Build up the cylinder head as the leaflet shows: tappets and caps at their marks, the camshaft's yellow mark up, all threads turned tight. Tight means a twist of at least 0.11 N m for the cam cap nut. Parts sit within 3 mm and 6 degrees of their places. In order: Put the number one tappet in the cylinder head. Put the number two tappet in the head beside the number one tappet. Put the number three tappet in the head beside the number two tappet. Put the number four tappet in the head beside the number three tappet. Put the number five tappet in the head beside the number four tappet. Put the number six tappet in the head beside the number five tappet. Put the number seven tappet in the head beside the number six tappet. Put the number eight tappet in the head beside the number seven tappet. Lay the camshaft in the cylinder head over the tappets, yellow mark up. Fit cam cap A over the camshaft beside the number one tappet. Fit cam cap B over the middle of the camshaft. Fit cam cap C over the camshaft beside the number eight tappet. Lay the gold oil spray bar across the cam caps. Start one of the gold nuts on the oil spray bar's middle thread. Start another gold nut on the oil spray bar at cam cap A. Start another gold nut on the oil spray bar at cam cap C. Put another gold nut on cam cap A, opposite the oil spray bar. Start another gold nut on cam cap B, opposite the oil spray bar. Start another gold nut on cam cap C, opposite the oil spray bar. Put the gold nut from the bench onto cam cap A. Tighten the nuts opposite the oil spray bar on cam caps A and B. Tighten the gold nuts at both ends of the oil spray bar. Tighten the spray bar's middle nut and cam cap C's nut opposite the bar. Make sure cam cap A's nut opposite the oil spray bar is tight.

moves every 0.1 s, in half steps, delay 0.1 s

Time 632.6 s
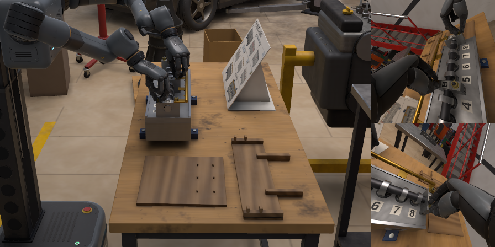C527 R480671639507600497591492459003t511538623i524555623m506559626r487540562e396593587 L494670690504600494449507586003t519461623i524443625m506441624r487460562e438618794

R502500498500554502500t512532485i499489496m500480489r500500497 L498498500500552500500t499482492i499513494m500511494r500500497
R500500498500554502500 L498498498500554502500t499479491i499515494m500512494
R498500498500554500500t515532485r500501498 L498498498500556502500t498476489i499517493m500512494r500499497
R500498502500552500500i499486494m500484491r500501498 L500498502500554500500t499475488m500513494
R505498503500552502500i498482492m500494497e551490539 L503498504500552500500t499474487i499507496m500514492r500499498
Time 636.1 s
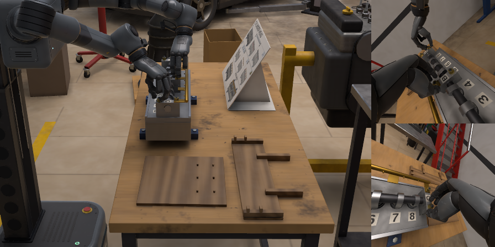C527 R481670638506600497593493464021t517528623i525565625m506565624r487541567e395592587 L495669691499600493505507600020t517472624i525435625m506435624r487460566e441620785

R498500498502406498500 L500500500500462498500
R500500498502420500500 L498502500500466498500e491478526
R502500498502432500500 L500500500500468500500
R502500498502442500500 L500500500500468500500
R502498498502450500500 L500500500500470500500
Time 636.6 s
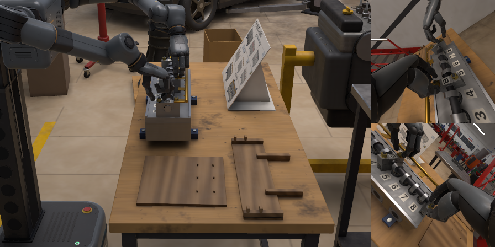C527 R480670638507600502593493535021t517528623i525565625m506565624r487541567e382594583 L495669690502600494472507596020t517472624i525435625m506435624r487460566e439615791

R500498498502456500500e507488505 L498500500500472500500
R500500498500460500500 L498500500498472500500
R500500498500462500500 L500500500498470500500
R500502498500462500500 L500502500500470500500
R500500500500460500500 L500500498500468500500
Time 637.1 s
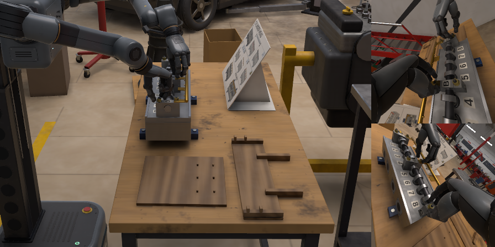C527 R480670637506600505574493567021t517528623i525565625m506565624r487541567e385592584 L495668690504600494447507585020t517472624i525435625m506435624r487460566e438614794

R500500500500454500500 L498502498500466500500
R500500500500448500500 L500500498500466500500
R500500500500438500500 L500500498500464500500
R502500500500422500500e568502523 L500500498500460500500
R502500500500408502500 L500500500500456500500
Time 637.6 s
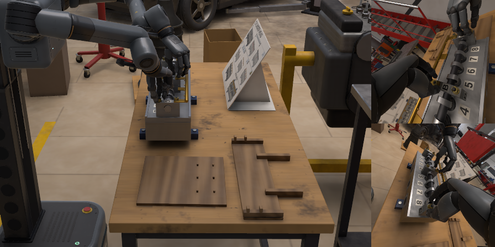C527 R480670637503600507527493596021t517528623i525565625m506565624r487541567e397591588 L494669690505600496422507562020t517472624i525435625m506435624r487460566e439617792

R504498501500398502500 L500500500500452500500
R504500501500392500500e596520552 L500500498500450500500e512502471
R502502500500390500500 L500500498502446500500
R502502500498390500500e585520564 L500502500502444500500
R500506500498390500500 L500504498500442500500
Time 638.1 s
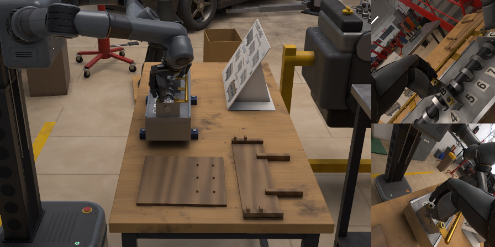C527 R481669638496600506434493575021t517528623i525565625m506565624r487541567e421597601 L494669690507600499402507518020t517472624i525435625m506435624r487460566e442618784

R502504502498398500500e557514560 L500502498500446500500
R502504500498436500500 L500500498502466500500
hold
hold
hold
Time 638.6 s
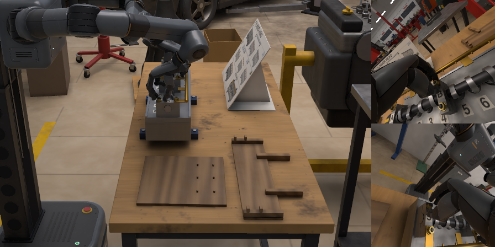C527 R481670638494600504407493535021t517528623i525565625m506565624r487541567e429599609 L495669690507600501401507491020t517472624i525435625m506435624r487460566e444620777

R500500500498500500500
R500500500
Rt500504500i500495500m500496500 L500502500498502500500t500494500i499506500m500505500
R500502500498504498500 L500504498498504498500
R498504500498506498500t500504500i499494500m500496500 L499504496498506498500t500494500i499506500m500505500
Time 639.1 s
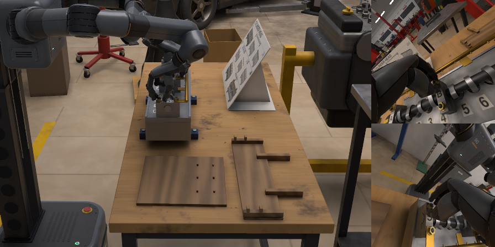C527 R481670638494600503407494536015t517531623i525562625m506563624r487541567e429599609 L495670689507600500400507493013t517468624i525439625m506438625r487460566e444620777

R498502500498506500500t500504500i499494500m500495500 L498502498500508500500t500494500i499506500m500505500
R500502500500508500500t500504500i500499500 L500500500500508500500t500494500i499506500m500501500
R500502500500510500500t500504500i500501499m500495500 L500500500500508500500t500494500m500500499
R500502498500516500500t500504500m500495500 L500500500500516500500t501493497i500505498m500504498
R500502498500526500500t501500500m500495500 L500500502500526500500t502482493i499510496m500510496r500500498
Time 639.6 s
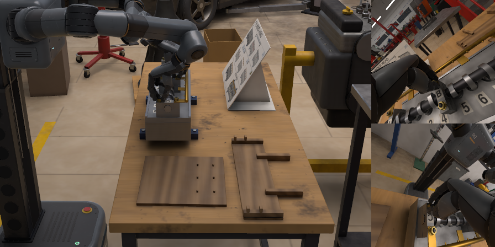C527 R481670638495600502411494545007t516535624i525561625m506556625r487541567e428599608 L494670689507600499400507503005t517463625i524444626m506439625r487460567e443620780

R498502500500538500500t501501500i500499500m500500499 L498500502500538500500t503477489i499513494m500513494r500500497e489488537
R498502498500546500500t502513496i499493498m500495497r500500498e476494474 L498500502500546500500t503474488i499514494m500513494
R498502498500552500500t503525490i499488496m500490494r500500497 L499500504500552500500t503473487i499515493m500515493r500500497
R498502498500554500500t505532485i499485494m500486493e467488470 L501498504498554500500t502472486m500516492r500500497
R496502499502554500500i499485494m500490494r500500497 L503498504498554500500i500506497m500517492
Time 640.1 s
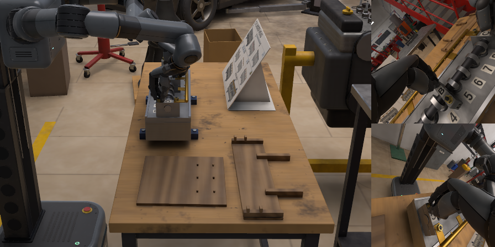C527 R481670637497600504438495578000t513538622i525559624m506549621r487541564e421597601 L494670689506600496411508545000t520459622i524452622m506441624r487459562e440617789

R496500501502554500500t508529486i499484493m500495498r500500497 L503498505500552500500r500500497
R494500501500554500500t509529486i499483493r500500497e457486470 L501500506500552500500t499474487i499509495m500516492
R494502501500554500500r500500497 L501502504500554500500i499511495m500515493r500499497
R495504503500554502500t510528487i499484494m500493496r500500497 L504508507500554500500t501476488
R496510503500552502500t506524489i499488496 L506508511500552500500t501480491i499510496m500511496r500499498
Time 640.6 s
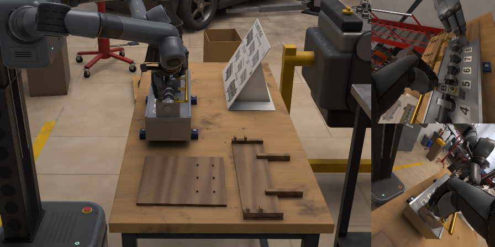C527 R481669637500600506483494598000t514541621i524556623m506550622r487541560e409594593 L493669689505600493444508582000t520456622i524449624m506443623r487459558e438613793

R496510503500552502500t506525488m500491495r500501498 L506508511502552500500m500510496r500499499
R496510503500554500500t507527487i499488495m500490495r500501498e451488480 L508508511502552502500t500480490m500510495
R496512503500554500500e449486482 L510508510502552502500t500481491
R496512503500554502500 L510508510500552500500t499486494i499510496m500507497r500500501
R498512502498554502500r500501499 L510508510500554500500t498491497i499508497m500504499
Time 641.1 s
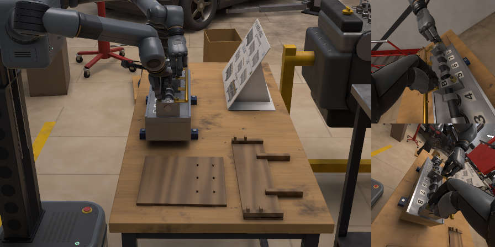C527 R480669637504600506533493594000t513542621i524555623m506550622r487542557e396591588 L493669689502600492489508599000t521455621i524446625m506445623r487458557e440615789

R498512502498554502500 L512508510502554500500t497497499i500505498m500501500r500501502
R498512502500540502500 L512508508502542500500t497501500i500504498m500499501r500501503
R499512504500520502500 L514508507500520502500r500501503
Lr500500503
hold
